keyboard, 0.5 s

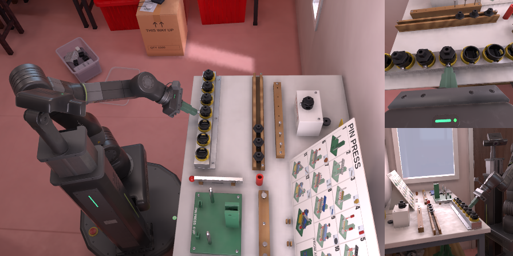R -116 1107 831, 71 70 -6, -9 0 -100, 0. Base. Camera 1155, -9 82 56, 99 11 0

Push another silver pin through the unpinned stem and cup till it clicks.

> d7
